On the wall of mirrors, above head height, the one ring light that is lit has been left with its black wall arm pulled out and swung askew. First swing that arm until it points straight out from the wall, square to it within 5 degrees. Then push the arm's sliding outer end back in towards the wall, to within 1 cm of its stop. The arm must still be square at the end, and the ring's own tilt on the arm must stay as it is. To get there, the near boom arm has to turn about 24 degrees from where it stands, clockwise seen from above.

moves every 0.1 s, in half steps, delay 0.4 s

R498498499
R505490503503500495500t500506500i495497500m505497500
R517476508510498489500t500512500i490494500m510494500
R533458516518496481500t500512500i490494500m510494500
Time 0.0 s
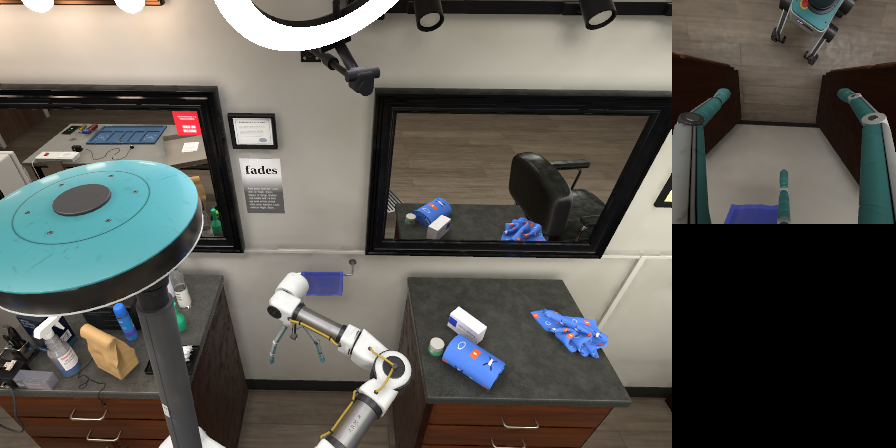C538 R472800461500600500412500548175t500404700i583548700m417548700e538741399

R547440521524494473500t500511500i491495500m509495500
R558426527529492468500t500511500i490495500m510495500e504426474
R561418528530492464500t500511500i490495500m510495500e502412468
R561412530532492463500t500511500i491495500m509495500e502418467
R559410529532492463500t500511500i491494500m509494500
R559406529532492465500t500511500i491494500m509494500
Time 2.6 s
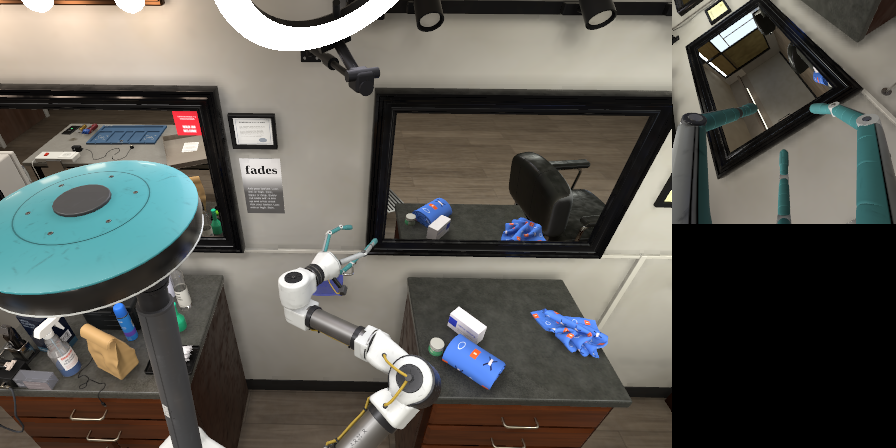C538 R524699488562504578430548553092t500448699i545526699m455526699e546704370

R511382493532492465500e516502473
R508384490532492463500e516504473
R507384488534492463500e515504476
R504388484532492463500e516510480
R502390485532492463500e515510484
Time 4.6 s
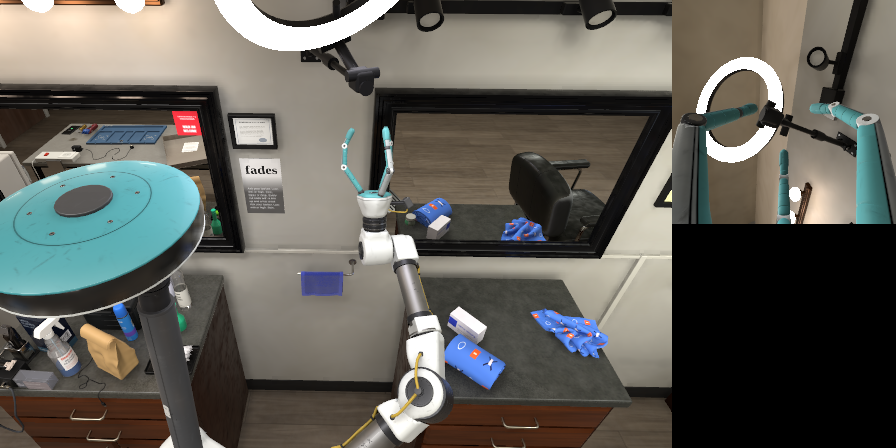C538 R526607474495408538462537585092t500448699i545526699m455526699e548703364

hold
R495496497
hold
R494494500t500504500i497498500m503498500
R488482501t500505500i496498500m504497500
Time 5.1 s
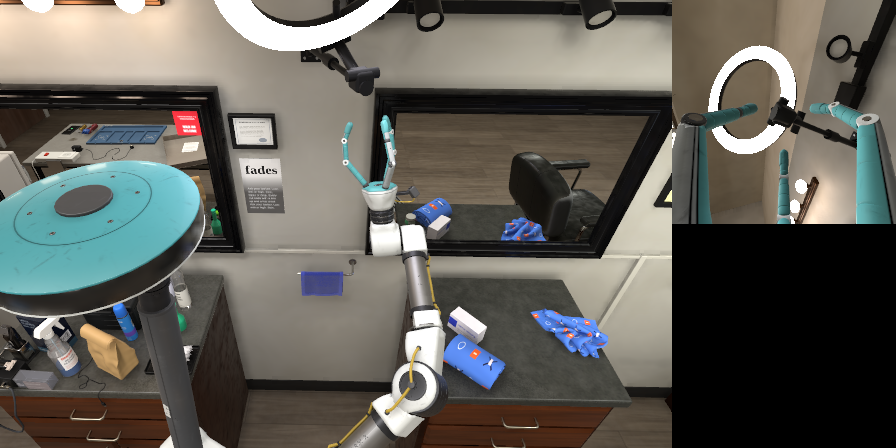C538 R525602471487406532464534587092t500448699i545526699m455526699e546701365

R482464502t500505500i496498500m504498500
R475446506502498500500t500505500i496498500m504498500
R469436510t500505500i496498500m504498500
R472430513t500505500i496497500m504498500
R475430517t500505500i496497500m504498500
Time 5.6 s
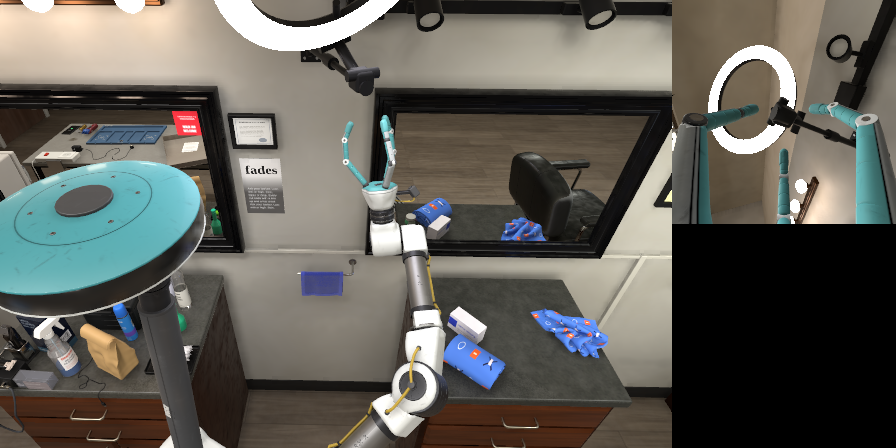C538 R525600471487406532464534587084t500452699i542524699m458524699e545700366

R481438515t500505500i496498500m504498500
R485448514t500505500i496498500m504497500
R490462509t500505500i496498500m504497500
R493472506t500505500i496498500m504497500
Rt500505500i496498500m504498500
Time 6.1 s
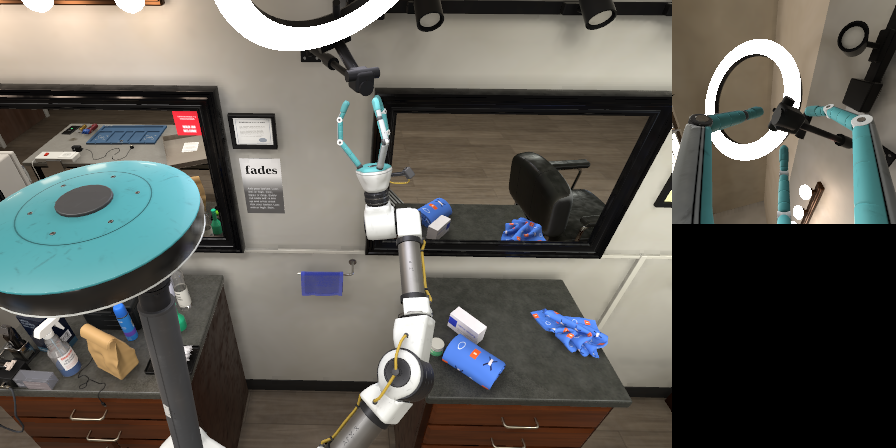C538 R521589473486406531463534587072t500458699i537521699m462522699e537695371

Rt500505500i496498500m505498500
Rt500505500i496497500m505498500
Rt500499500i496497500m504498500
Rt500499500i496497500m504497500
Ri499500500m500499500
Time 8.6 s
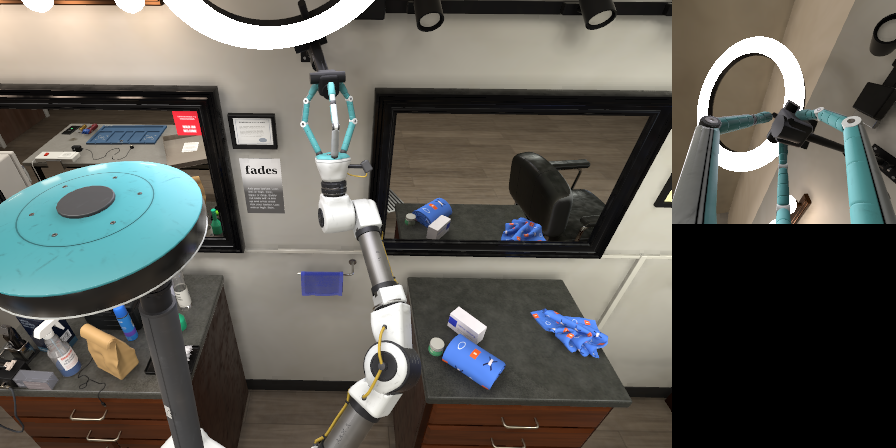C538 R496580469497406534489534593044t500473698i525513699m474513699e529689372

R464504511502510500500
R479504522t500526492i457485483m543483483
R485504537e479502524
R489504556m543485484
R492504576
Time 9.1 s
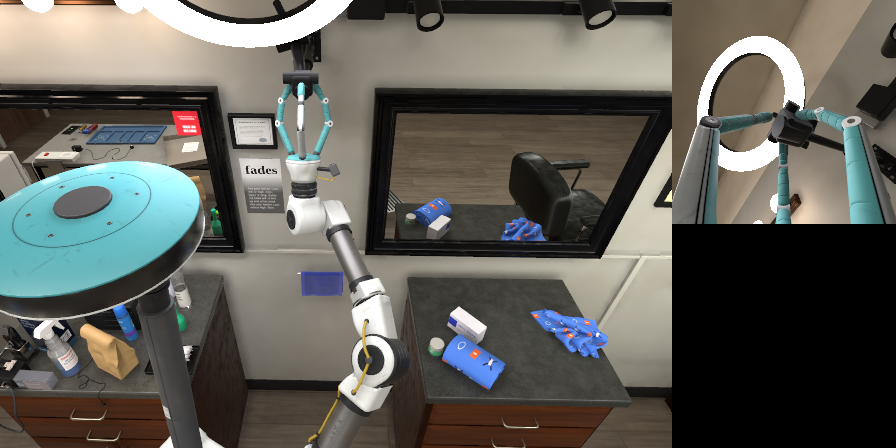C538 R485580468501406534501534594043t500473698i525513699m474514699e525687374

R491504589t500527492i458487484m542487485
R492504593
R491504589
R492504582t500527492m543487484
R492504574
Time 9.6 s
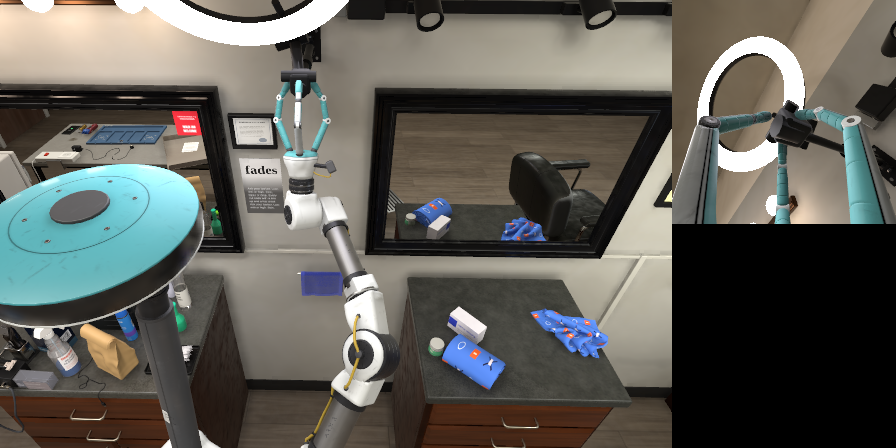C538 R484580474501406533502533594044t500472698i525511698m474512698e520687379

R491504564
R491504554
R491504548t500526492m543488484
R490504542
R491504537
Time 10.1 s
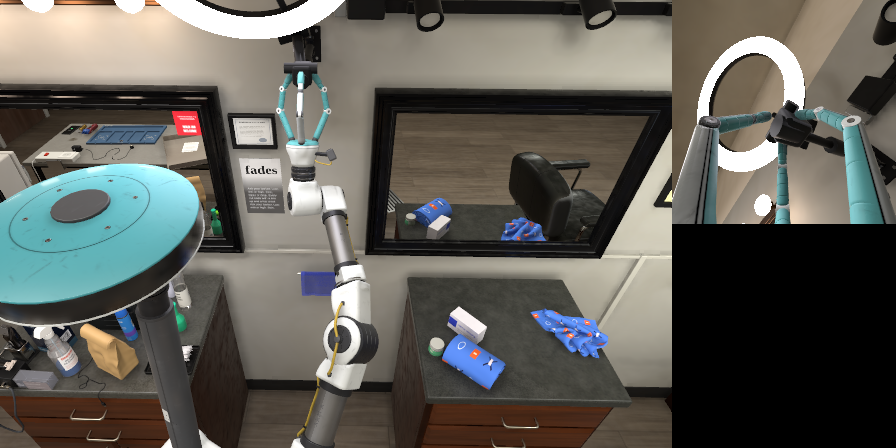C538 R485580488501406533502533594044t500472698i525511698m474512698e508691391

R490504535
R490504533t500531490i462482485m538482485
R492504533
hold
hold
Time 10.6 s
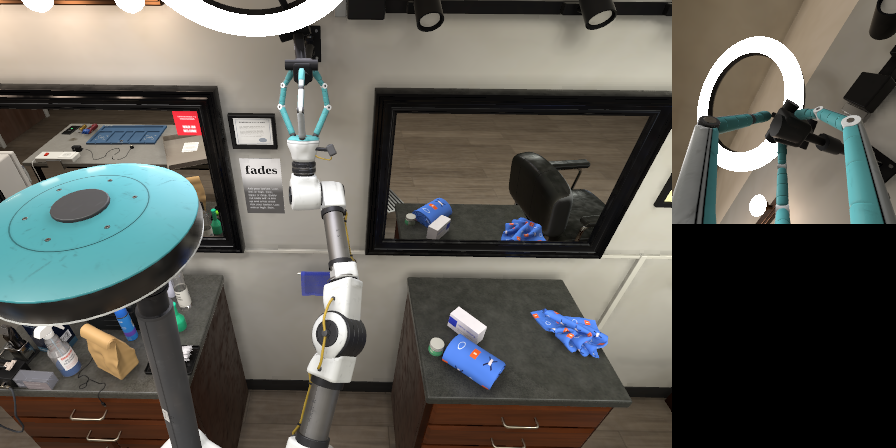C538 R485580492501406533502533594044t500470698i525510698m474511697e503693395

R492504525t500532491i465486487m535486488
R492504517t500516497i482494496m518494496
R491506506t500499500i500500501m500500501
R491506496i501501500m499501500
R490508484t500500499i501502500m499502500
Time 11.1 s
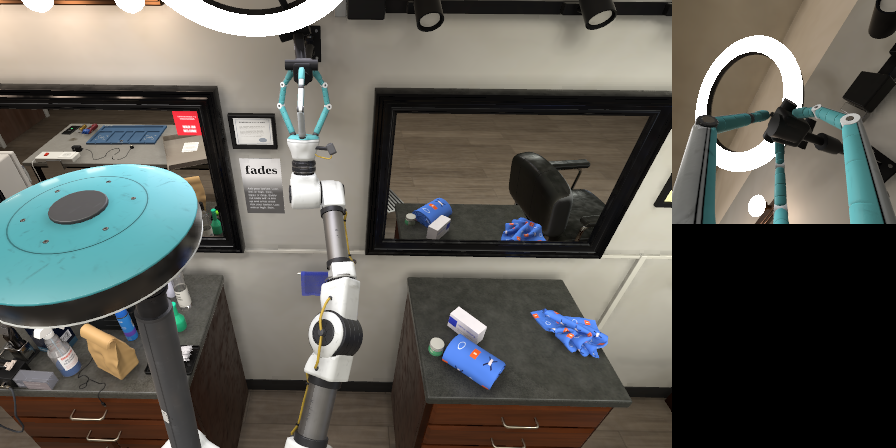C538 R485580493501406533503533594044t500468698i525506697m474507696e502693396

R490516476t500502500i500503500m499503500
R493530471t500500499i500503500m497503500e556496467
R495552464t500493500i507510500m491509501e567502465
R496574458t500484500i514516501m487513502e579510460
R495592448t500481501i518519501m484515502e588520457
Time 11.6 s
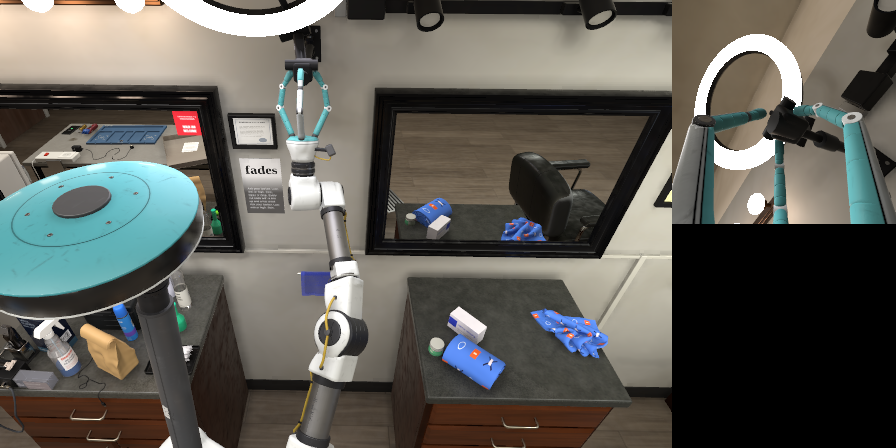C538 R484581492501406534503534594052t500463699i531507698m473507697e507692392

R497604439t500482501i516514501m484514502e590526457
R494610434t500484500i513509500m484512500e586530458
R491608430t500484500i513507500m484510500e579532460
R490596435t500484500i514508500m485509500e566532467
R492582444t500488500i512507500m488508500e553528472
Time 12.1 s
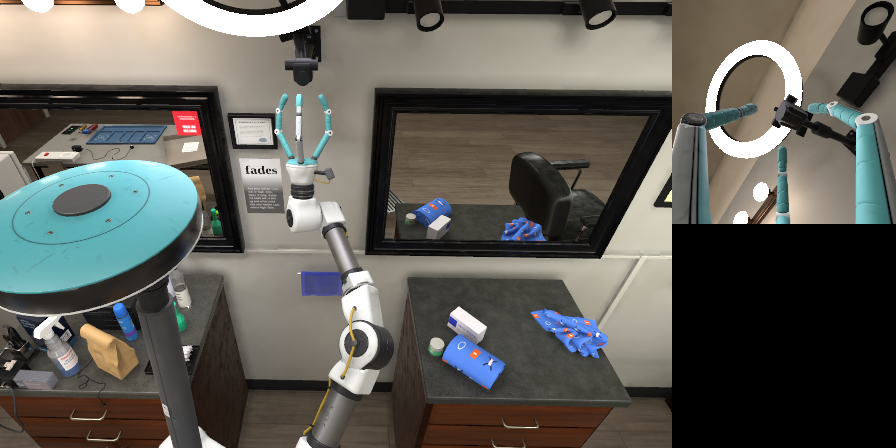C538 R484595485501406534503534594092t500445699i546526699m457523699e519693386

R494560458t500495500
R493540471t500499500
R494522483
hold
hold
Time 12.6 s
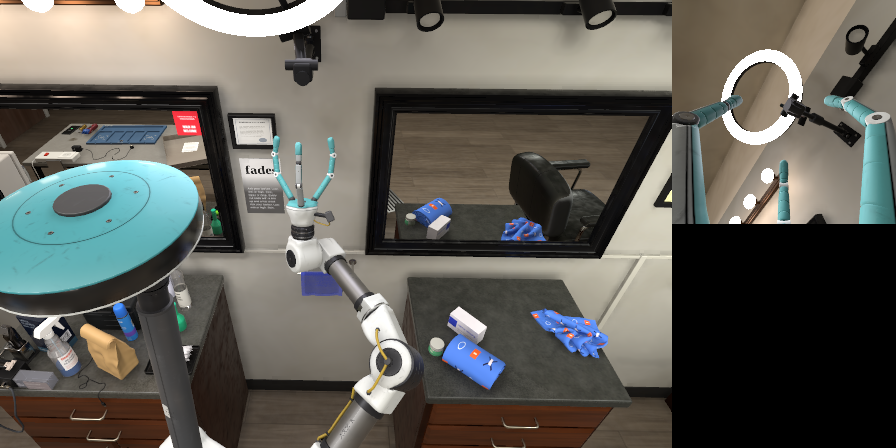C538 R484617471501406534503534594143t500421700i567539699m433539700e537699376

hold
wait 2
R494498500
R490496500
hold
hold
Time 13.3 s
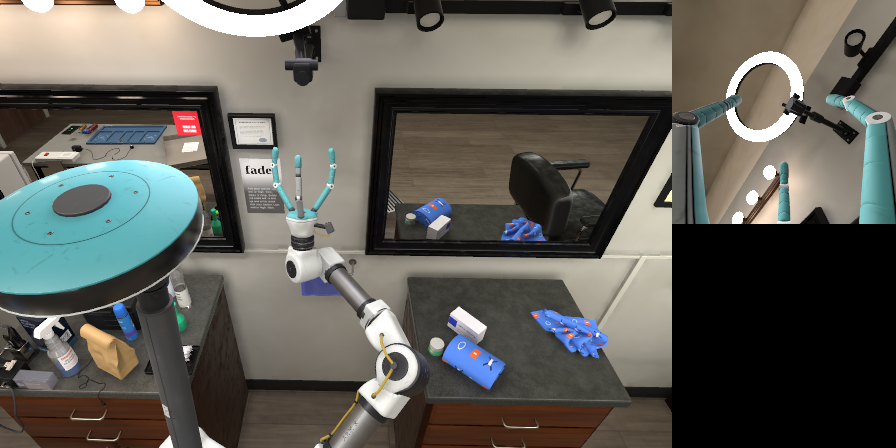C538 R483620469501406534503534594144t500422700i568539699m433539700e538700376

hold
hold
R495498497
hold
hold
hold
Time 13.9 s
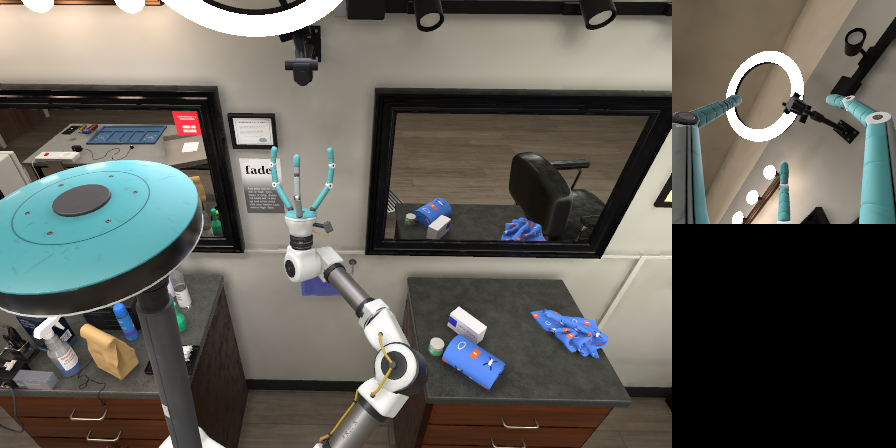C538 R483620469501406534503534594144t500422700i568539699m433539700e538700376

hold
hold
hold
hold
hold
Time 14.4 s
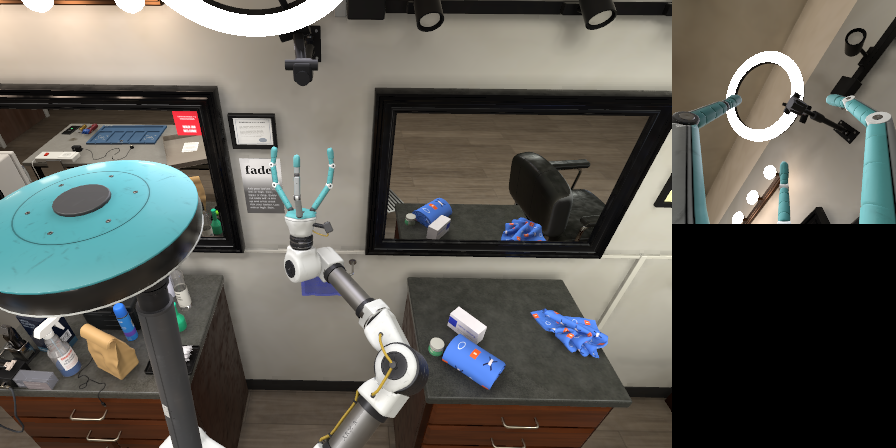C538 R483620469501406534503534594144t500422700i568539699m433539700e538700376

done
